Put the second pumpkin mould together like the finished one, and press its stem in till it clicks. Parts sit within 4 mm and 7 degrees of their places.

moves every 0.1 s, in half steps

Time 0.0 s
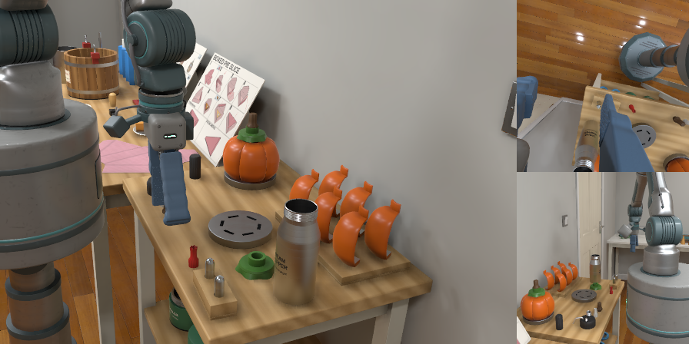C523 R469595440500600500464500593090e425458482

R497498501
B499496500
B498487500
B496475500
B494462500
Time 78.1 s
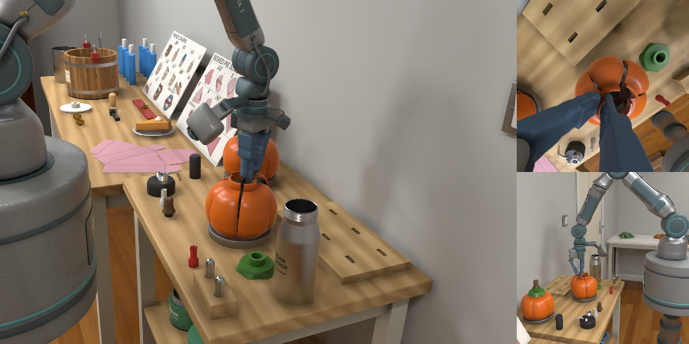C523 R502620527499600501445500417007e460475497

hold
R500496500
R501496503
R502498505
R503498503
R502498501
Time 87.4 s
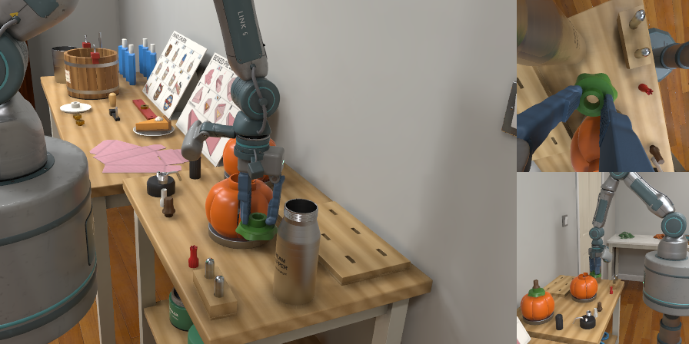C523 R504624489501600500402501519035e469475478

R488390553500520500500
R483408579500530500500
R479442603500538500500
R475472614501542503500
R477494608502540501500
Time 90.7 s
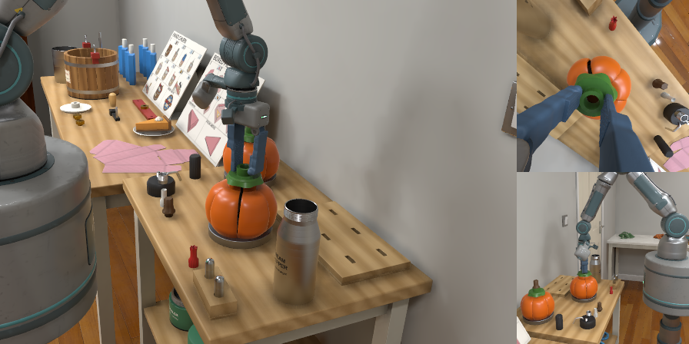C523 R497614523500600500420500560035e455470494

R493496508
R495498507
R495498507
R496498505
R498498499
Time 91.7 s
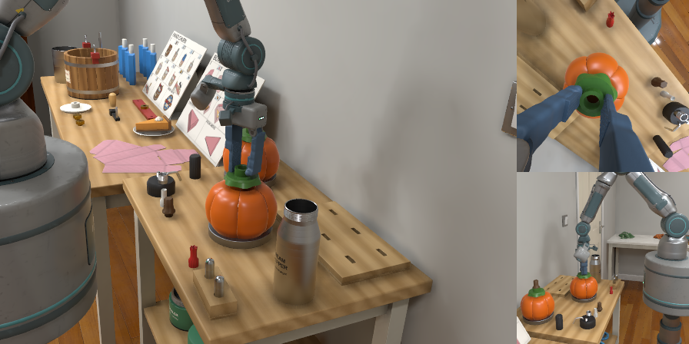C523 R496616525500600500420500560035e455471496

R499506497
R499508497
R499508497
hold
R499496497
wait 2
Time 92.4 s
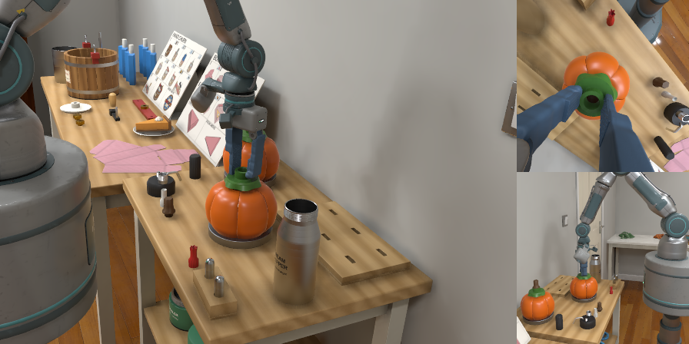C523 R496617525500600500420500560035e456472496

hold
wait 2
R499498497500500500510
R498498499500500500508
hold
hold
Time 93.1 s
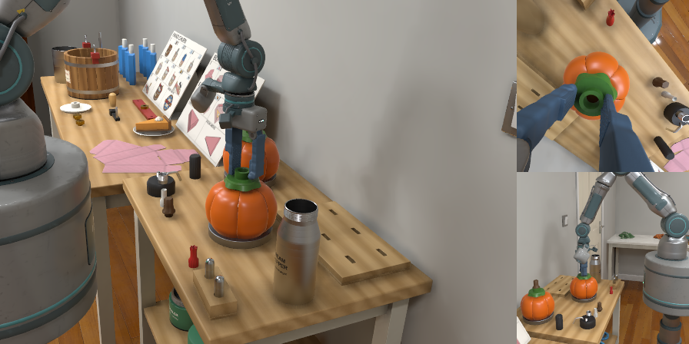C523 R496617525500600500420500560043e456472496

R496484499
R496460501
R476446507500496500500
R443454516502486501500
R410480526500478500500
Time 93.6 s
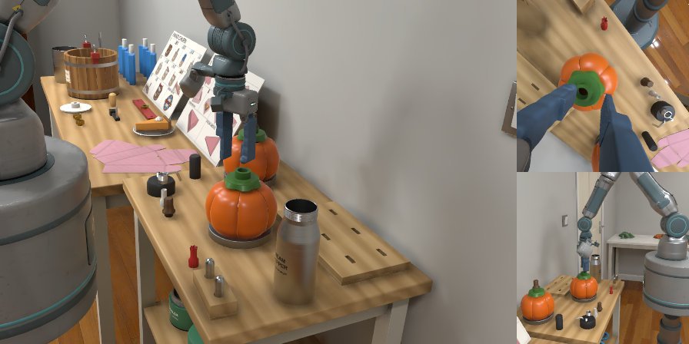C523 R488609528500600500416500554043e449466494

R391508532500472500500
R384528535500470500500
R384536535501470503500
R389548531501472503500
R402566527501476503500
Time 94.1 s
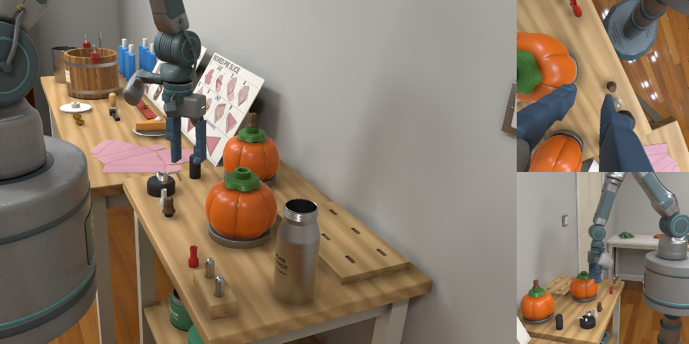C523 R459618537500600500405500531043e438466505

R426582518502482501500
R456590510502490501500
R480580502
R494558500501498503500
R496530499
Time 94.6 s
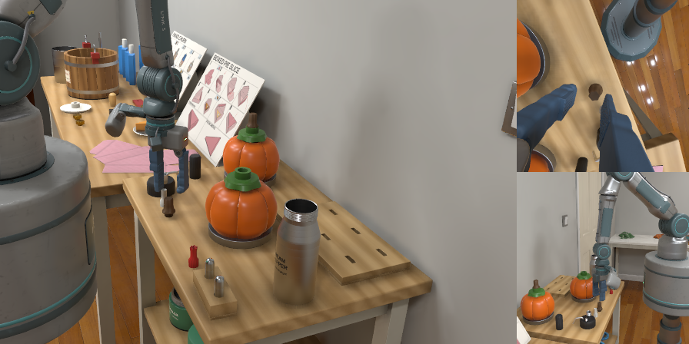C523 R451637540499600500403499524043e440480521

R497512497
hold
hold
hold
hold
R501500498501500498491
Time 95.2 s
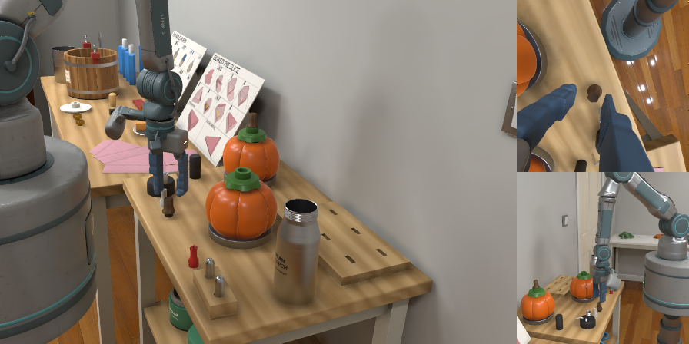C523 R451638540499600500403499524043e441481522

R503504499
R502508501500500500500
R502508501
R501508498
R501508498
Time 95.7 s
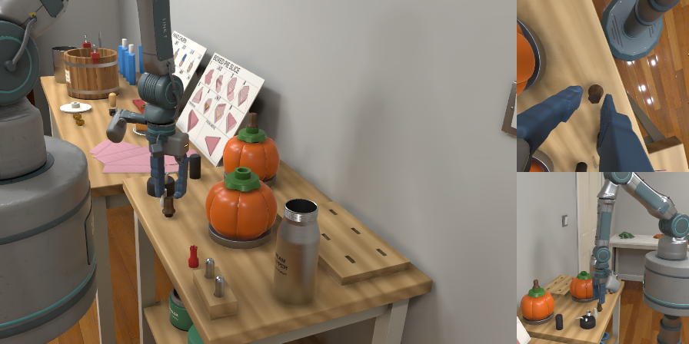C523 R452641540500600500403500524034e442483523

R499508497
R499506497
R499506497
R498508499
R499508497
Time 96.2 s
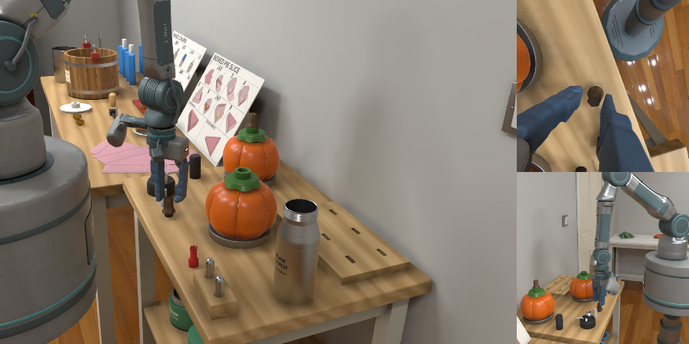C523 R452643540500600500403500524034e443486525

R499508497
R499508497
R499508497
R501506498
R501504496
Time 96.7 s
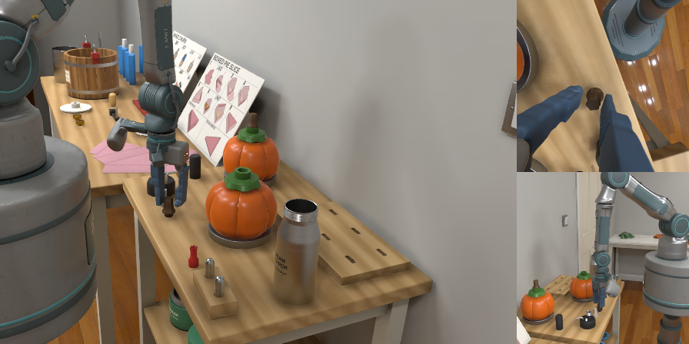C523 R452646540500600500403500524034e444488526

R501504496
R501504496
R503502499
hold
hold
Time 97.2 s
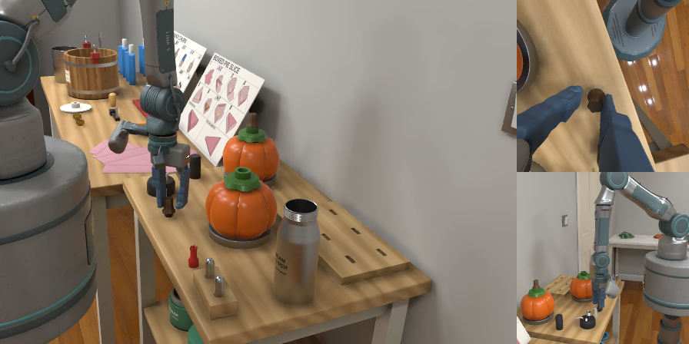C523 R452647540500600500403500524034e444489527

hold
R499498497500500500466
hold
hold
hold
hold
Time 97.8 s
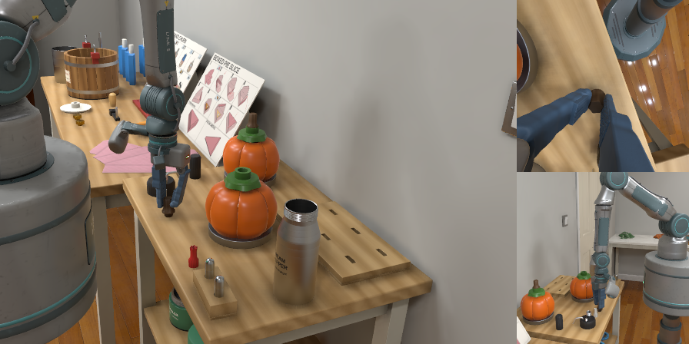C523 R452647540499600500403499524020e444489527

hold
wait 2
R499476497
R499452497
R501422496
R508402494500498500500
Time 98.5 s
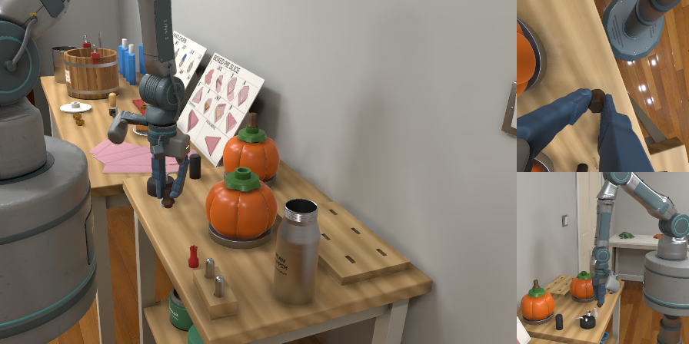C523 R453639540500600500403500524020e442482522

R525390490500496500500
R540390482500494500500
R558402474500490500500
R575416469498486499500
R591434464498482499500
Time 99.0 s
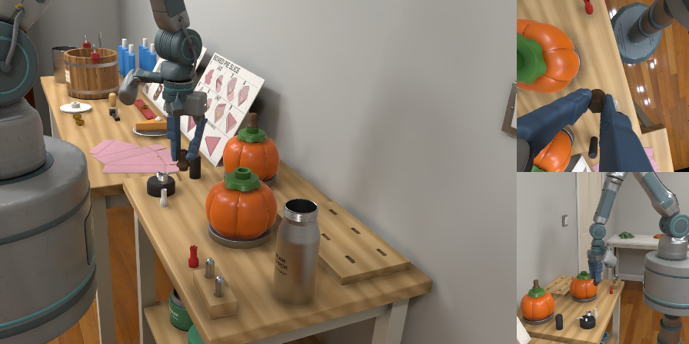C523 R464613535500600501401500517020e438464502

R601448461498482499500
R604458456500482500500
R603464455498480499500
R592474460498482499500
R575486469499486497500
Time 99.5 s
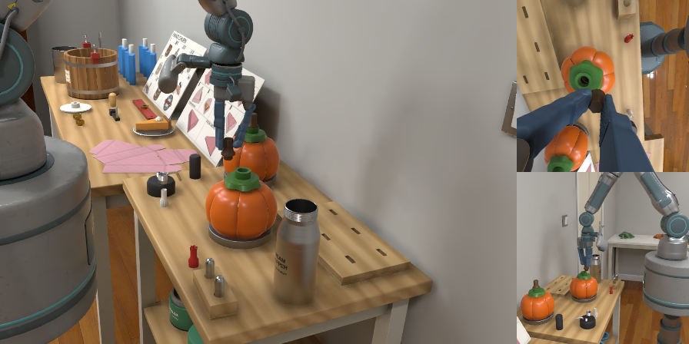C523 R490602525499600500400499500020e446462490

R547506481499492497500
R520520490
R503518497
R498506499
hold
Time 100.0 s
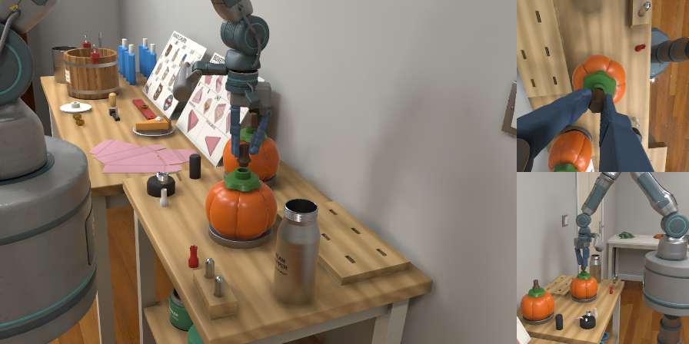C523 R497605523500600500400500497020e450464490

hold
hold
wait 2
R499498497502498501500
R499500497502496501500
R499502496500494500500
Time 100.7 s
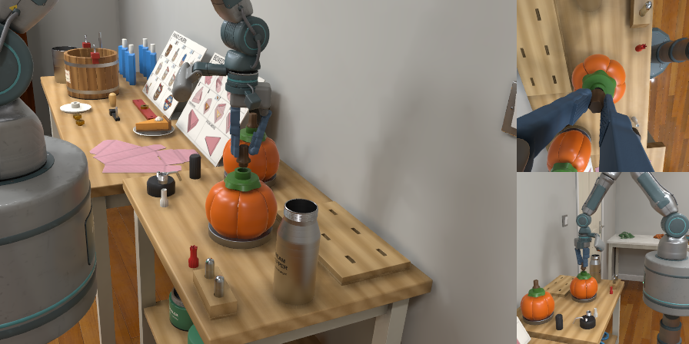C523 R497605522499600500400499495020e451465490

R499504496
R497502497500496500500
R497502497500494500500
R499504497
R499508497
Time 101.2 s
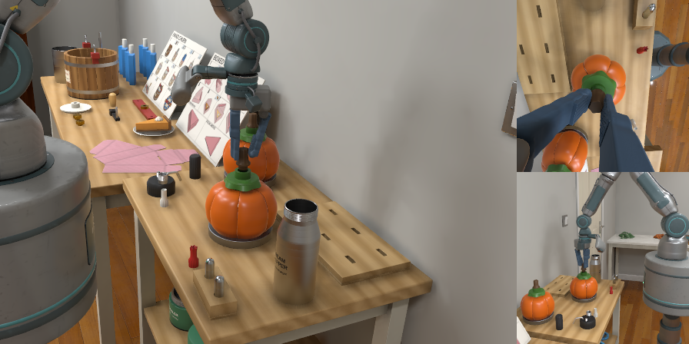C523 R497607522499600500400499491020e451465491

R499508497
R499508497
R499508497
R498510499
R498510499
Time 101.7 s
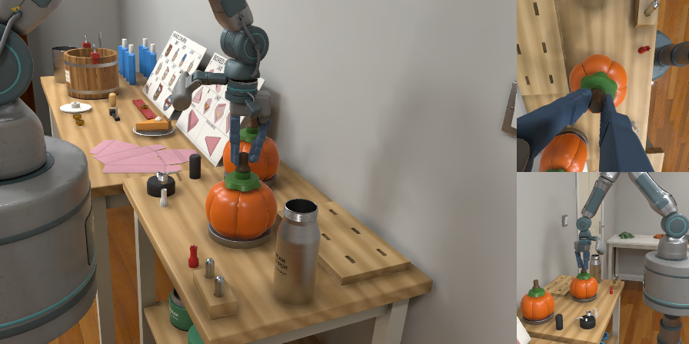C523 R497610522499600500400499491020e453467492

R499508497
R499510497
R499514497
R497518497
R497522497
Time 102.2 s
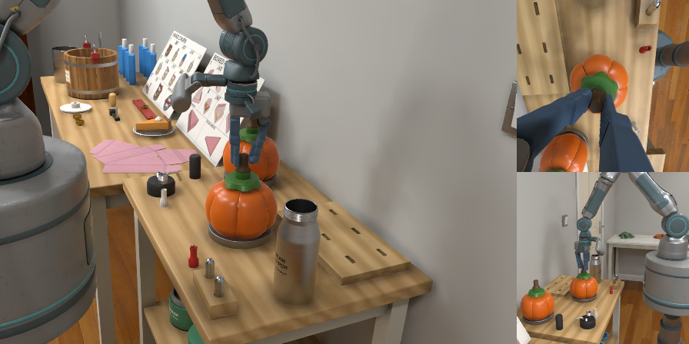C523 R497610522500600500400500491020e454467492

R497528497
R497532497
R497534497499500502500
R498498499499500502500
hold
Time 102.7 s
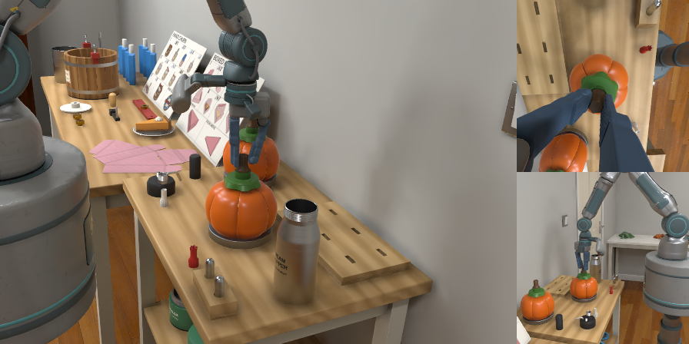C523 R497610522500600500400500491020e454468492

hold
hold
hold
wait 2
R497498497500500500530
hold
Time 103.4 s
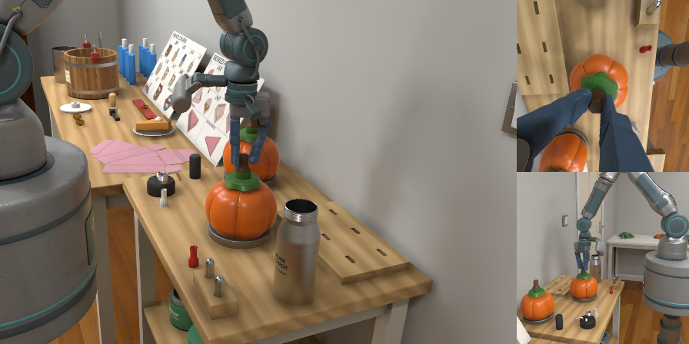C523 R497611522500600500400500491020e453467492

R497498497
hold
hold
hold
R497484497
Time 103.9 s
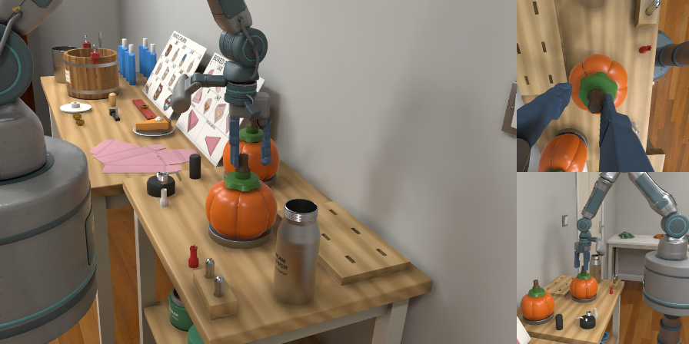C523 R496611522500600500400500491050e453467492

R494454498
R494424498
R496400499
R499404497
R501426498499500502500
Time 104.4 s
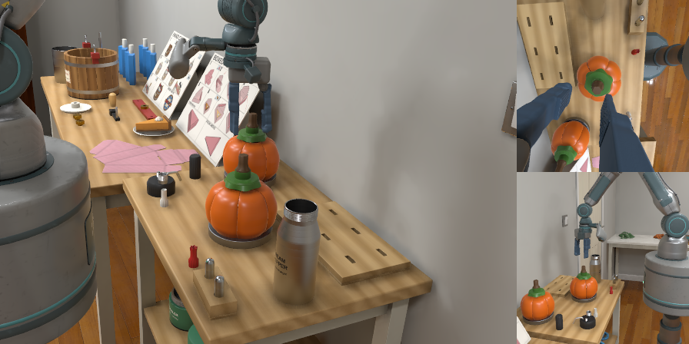C523 R496590522500600500400500491050e443458485

R499458497
R500482500
hold
hold
hold
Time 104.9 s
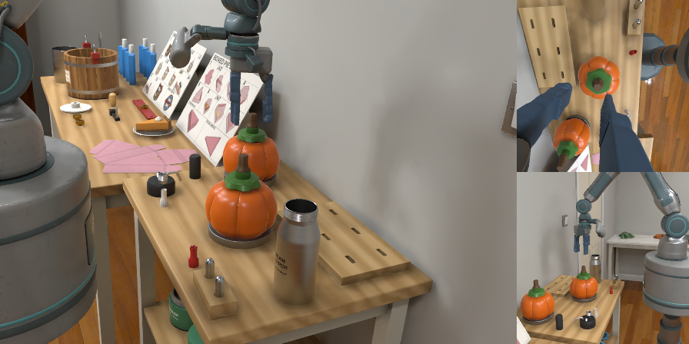C523 R496587522499600500400499491050e441456483

hold
hold
hold
hold
hold
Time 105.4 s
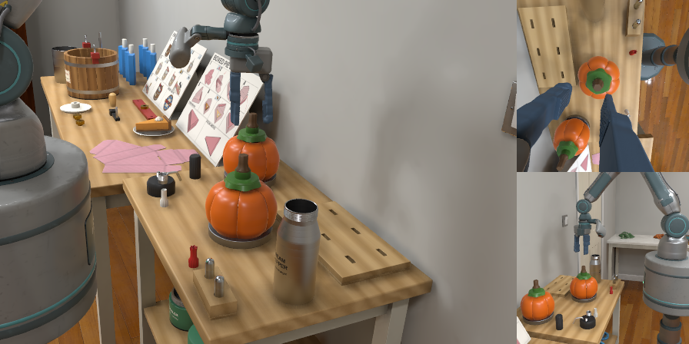C523 R496587522499600500400499491050e441456483

done
